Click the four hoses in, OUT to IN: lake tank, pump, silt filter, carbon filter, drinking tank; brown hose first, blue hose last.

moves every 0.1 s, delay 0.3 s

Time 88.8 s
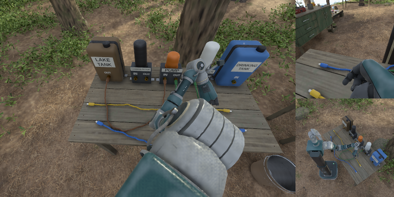C556 R598636341564577498494503400020t515523624i515571626m506544574r490540566l479539559e519625311 E447556

R523526498e508484520
R514523496e503490512
R508516497e504495506
R504508498
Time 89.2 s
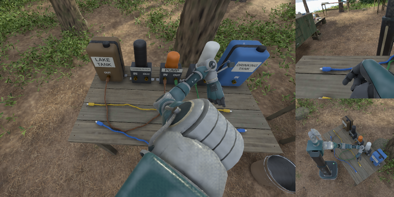C556 R611645342564575483475499403020t515523624i515571626m506544574r490540566l479539559e523616323 E447556

hold
R500500498
hold
hold
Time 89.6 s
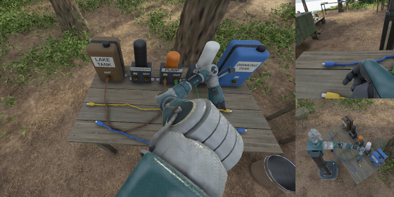C556 R615651341565575483476499403020t515523624i515571626m506544574r490540566l479539559e524615325 E447556

hold
hold
R500499498
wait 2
R500499499
hold
R502502498500499499500
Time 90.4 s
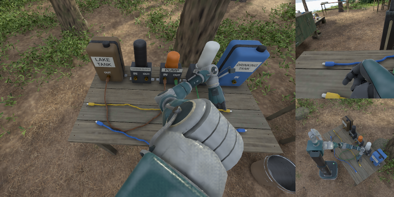C556 R615651341565575483476499403020t515523624i515571626m506544574r490540566l479539559e524615325 E447556

R506507496500497499500
R510513495501495500500
R513517494501494500500
R510519494
R506518496500498499500
R502515499
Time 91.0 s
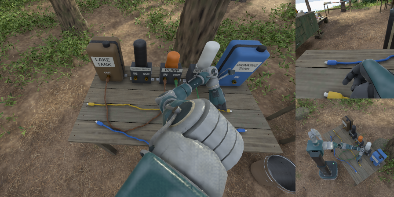C556 R618654340566574487481500402020t515523624i515571626m506544574r490540566l479539559e525617322 E447556

R500511499
R500507499
hold
hold
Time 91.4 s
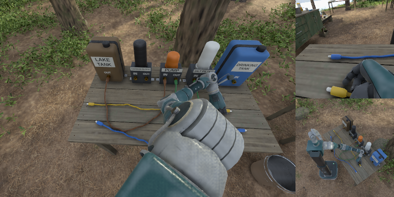C556 R620662339567574489483500401020t515523624i515571626m506544574r490540566l479539559e527619320 E447556

R500501499
R499498499i499499500
R499498499500500501500t498500501
R499498499
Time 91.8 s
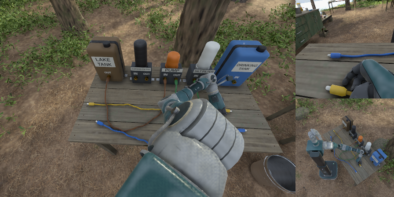C556 R621662340567573489483500401020t516523624i515571626m506544574r490540566l479539559e528619321 E447556

hold
Rt498500500
Rt499507500i500494500
hold
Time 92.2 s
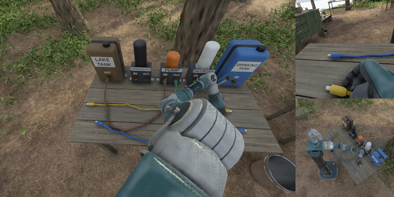C556 R620662340566574489483500401019t515523625i515571626m506544574r490540566l479539559e527618320 E447556

Rt500507500i500494500
Rt500507499i501493499
Rt500507499i501494500
Ri501494500
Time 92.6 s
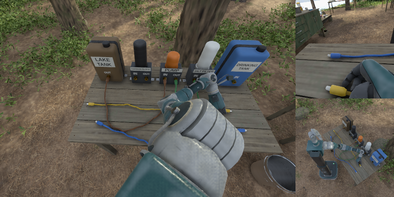C556 R620661340566574489483500401011t515529625i515565626m506544574r490540566l479539559e527618320 E447556

Rt501506498i501494498
Rt502518494i503482493m500500497r500501498l500501498
Rt503529487i505472486r500500497l501500497
Rt504532486i506471486m500500497
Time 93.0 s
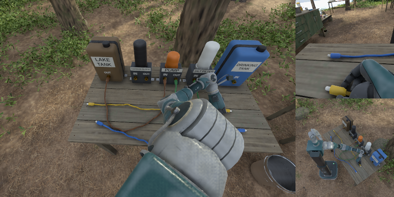C556 R620661339566574489483500401006t515532625i516562626m506544574r490540566l479539559e527618320 E447556

Ri505470486m500500497r500500497l501501497
Rm500500497r500500497l501500498
Rm500500497l500500498
Rm500500497r500500497l500500498
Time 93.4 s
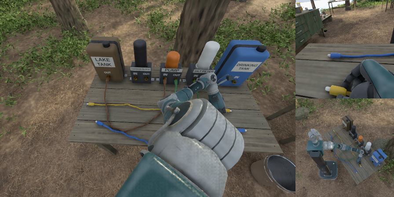C556 R620662339566574489483500401004t515533624i516560625m506544571r490540563l479539556e527619320 E447556

hold
R500495499t504531486i505470485m500500497r500501497l500501498
R500488499
R499480498501498500500m500500497r500501498l500501498
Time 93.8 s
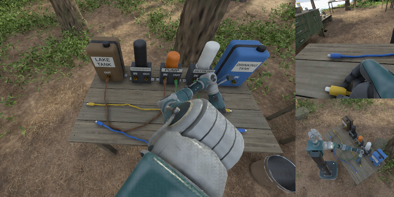C556 R620662339566574489483500401004t515533624i516561625m507544567r490540559l479540554e527618320 E447556

R499474498501495501500
R499473498502490502500
R498476499503486503500t505531486m500501498r500501499l500501499
R497480500504482503500
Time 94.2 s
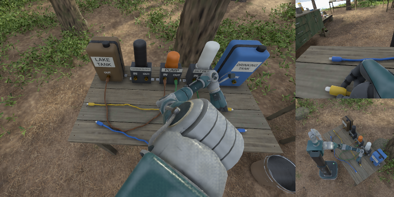C556 R620654339566574492487501401004t515534624i516561625m507544564r490541557l478541552e524619320 E447556

R496483500504481503500
R495486501504481503500r499501499
R495487503504481503500
R494489504504481504500
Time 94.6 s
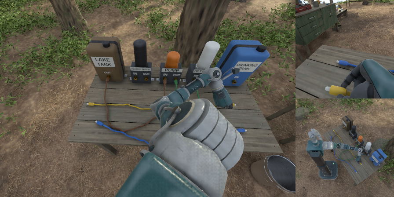C556 R619646340563577511510506401004t515533624i516561625m507545562r490542556l478542551e517621317 E447556

R492490505503482504500
R491492505503482503500
R491494506504481503500
R490496507504481503500
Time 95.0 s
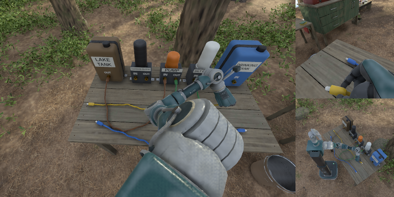C556 R616641343553579530535512407004t515533624i516561625m507545562r490543556l478542551e511623313 E447556

R490497507504481504500
R490499508504481504500
R490500508504481504500
R490501508504481503500
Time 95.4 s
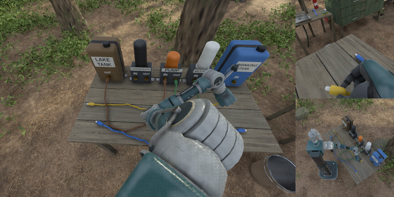C556 R611639347539579547558518421004t515533624i516561625m507545562r490543556l478542551e507625308 E447556

R491501508504481503500
R491502508504481504500
R491502509504481504500
R491503509504481504500e512507488
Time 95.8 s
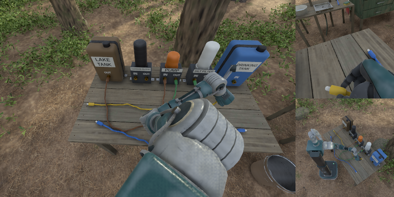C556 R607639351521578559576525440004t515534624i516561625m507545562r490543556l478542551e507627304 E447556

R492503509504481504500e515507488
R492503510504482504500e515506490
R491504513504482503500
R491507517503484503500
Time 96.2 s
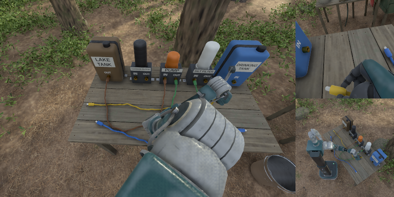C556 R602641356500575566588532464004t515534624i516561625m507545562r490543556l478542551e511630299 E447556

R492510520502488502500
R495511521502493501500
R498511517
R499508511
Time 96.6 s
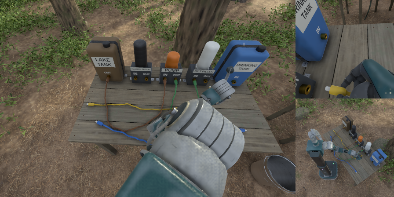C556 R598643363482572567592537486004t515534624i516561625m507545562r490543556l478542551e516631297 E447556

R500503504500500500500
hold
R500499499
hold
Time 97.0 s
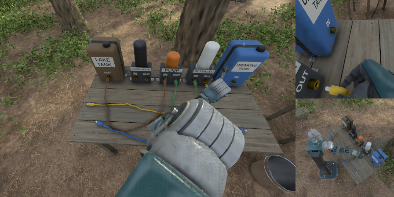C556 R598647369480571568592537489004t515534624i516561625m507545562r490543556l478542551e516631298 E447556

R500500501
R501499505
R502499509499501500500
R502499510
R502499509
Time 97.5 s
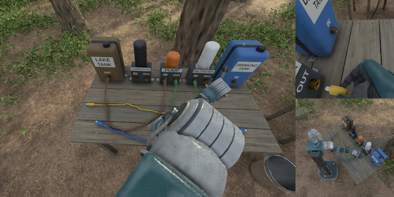C556 R598647369480571568592537488004t515534624i516561625m507545562r490543556l478542551e517631299 E447556

R501499508
R500499507
R500499507
R500499506500501500500
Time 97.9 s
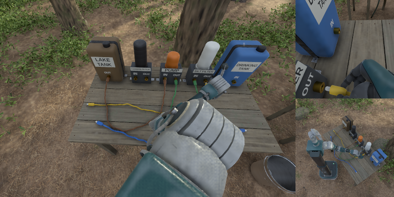C556 R599647373480572567592537487004t515534624i516561625m507545562r490543556l478542551e518630302 E447556

hold
hold
hold
R499500505t508534484i507468483
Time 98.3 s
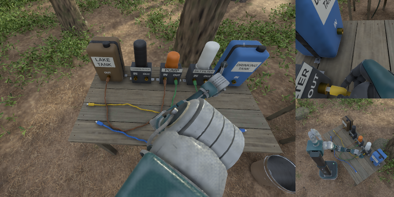C556 R599647376481572567592537487004t514534624i516561625m507545562r490543556l478542551e518629304 E447556

R498499508i507467483
R497499510
R496499511501499500500
R496498511
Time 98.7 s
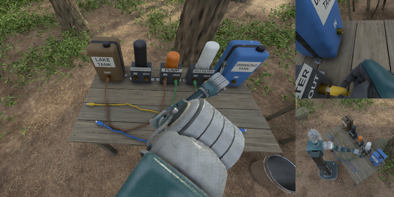C556 R599647377481572567592537486004t513534624i515561625m507545562r490543556l478542551e519629305 E447556

R496498514
R495499516t506534483
R494499516
R494500515
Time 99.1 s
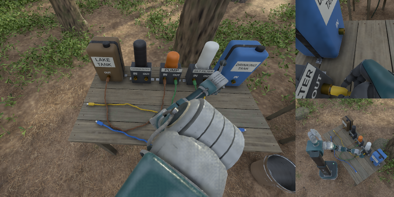C556 R599646379481572567592537486004t513534624i515561625m507545562r490543556l478542551e519628307 E447556

hold
hold
hold
R492501513t514532484i508462479
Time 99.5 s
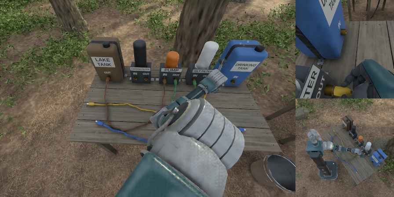C556 R599646382481572567592537486001t505538622i515563625m507545562r490543556l478542551e519627309 E447556

R490502515t514534482i508460477
R490502515t515534482i509459477
hold
hold
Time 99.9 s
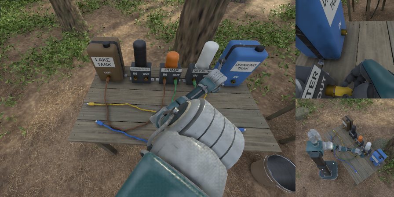C556 R598646382482572567592537485000t503540621i515564625m507545562r490543556l478542551e518627309 E447556

R492503511
R493503510t512525489i507466485
R496501505501499501500t504509497i502488497
R499500500500500501500t500499500i500501500
R499500499t500499500
Rt501498500i500501500
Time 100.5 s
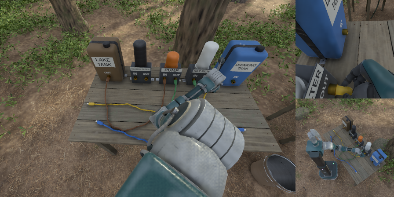C556 R598646383482572567592537485000t504540621i515565625m507545562r490543556l478542551e518627309 E447556

Rt501498500i500501500
Rt502492501i500504500m500499502r500499501l500499501
Rt506489502i500504499m500499506r501497503
Rt508490503r500500505l501498505
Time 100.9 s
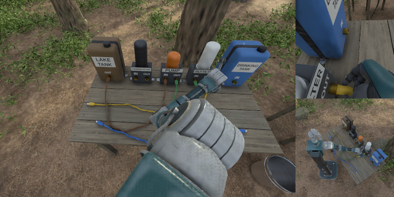C556 R599646381482572567592537485004t504538621i515568626m507545562r490543556l478542551e519627307 E447556

Rt508493503i501500500m500500506r500499504l501499504
R500498498t505495501m500500506r500500507l501499506
R499491493t503496501m500500505r500499505
R497483487i500499500m500500504r500500504l500499504
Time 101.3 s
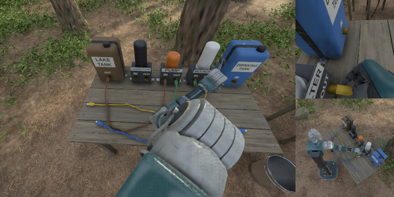C556 R598646381482572567592537485016t510527623i515572625m507544568r490541559l478540554e518627307 E447556

R486478484500499500500r500500502l500500502
R473478484501497499500t501500500
R460483487502491498500e479506482
R453489490503486498500e479508475
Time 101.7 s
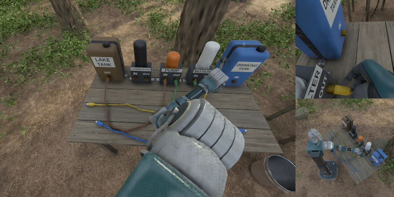C556 R598642378482572567592537485020t514523624i516571626m507544573r490540565l478539559e516627306 E447556

R455495494503482497500
R460498497504481497500
R465499498504480497500
R466499498504480498500
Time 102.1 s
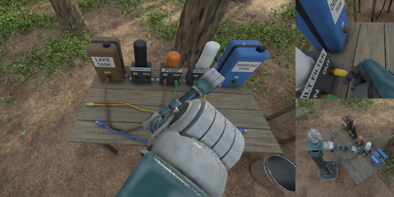C556 R581635373475571566594535499019t515523624i515571626m507544574r490540566l478539559e508630297 E447556

R466500498504480498500
R466500498504481497500
R465499498504481497500
R466499498504481497500
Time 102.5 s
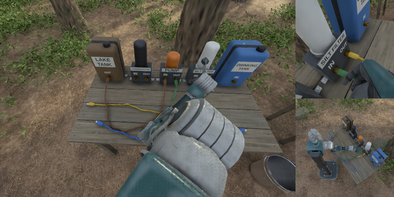C556 R565635373460569560592530527019t515523624i515571626m507544574r490540566l478539559e505632288 E447556

R466499499504480497500
R466499499504480497500e513506479
R466499499504480497500e525508474
R466500498504481497500e534508472
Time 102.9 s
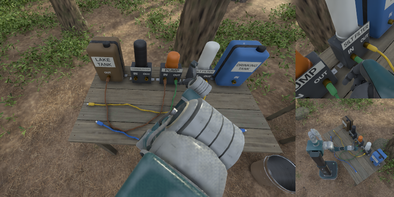C556 R550635372448568551582523552019t515523624i515571626m507544574r490540566l478539559e505634280 E447556

R466500498504481497500e538506475
R465499499504481497500e541504480
R465499499504480497500e543501485
R465499499504480498500e542499491
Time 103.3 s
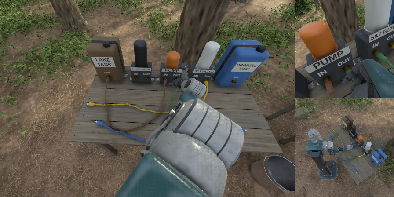C556 R536634372439569539565516574019t515523624i515571626m507544574r490540566l478539559e516637269 E447556

R465499499504481498500e531498498
R465499500504481497500e518499505
R463499500504481497500
R460499500504481497500e516498512
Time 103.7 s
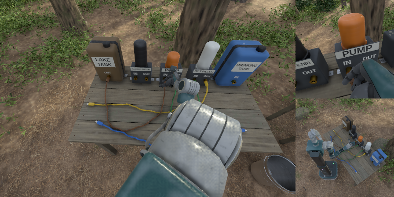C556 R521634372433570524542509590019t515523624i515571626m507544574r490540566l478539559e532637265 E447556

R454499499503483497500e528496513
R448499498503485497500e533494517
R444499496502491499500e526494518
R443500494501496500500e516495518
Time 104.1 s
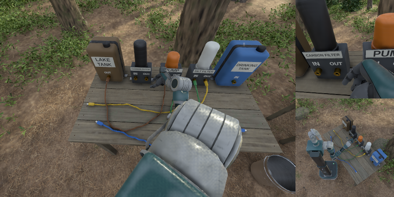C556 R504634371432572510517502599019t515523624i515571626m507544574r490540566l478539559e539636269 E447556

R443500491e509496518
R444501489e498498517
R444502486501501500500e490500515
R445503483e480503510
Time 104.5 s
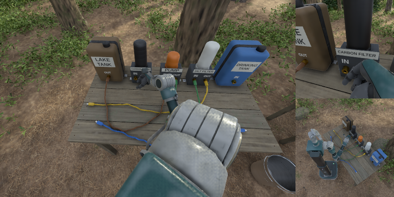C556 R481634369432573503505500600019t515523624i515571626m507544574r490540566l478539559e546634276 E447556

R446503480e478503509
R447504478500500500500e479502510
R448506477e480501510
R449509476e482500513
